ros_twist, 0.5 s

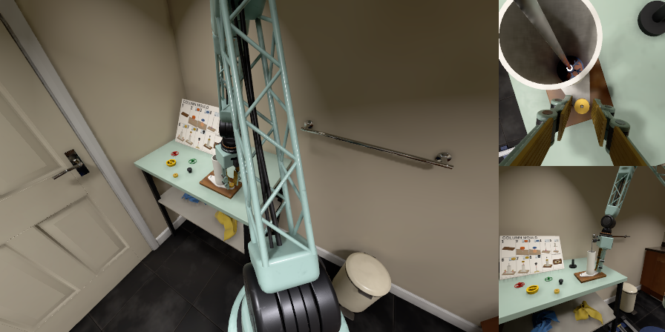R 472 -412 53, 11 -5 -99, -42 -91 0, 39. Camera 25 137 740, 41 -66 -63, -85 -53 0

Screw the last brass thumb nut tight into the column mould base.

twist: {linear: {x: 0.001, y: 0.006, z: 0.024}, angular: {x: 0.00, y: 0.00, z: 0.00}}
gripper: {position: 0.040}
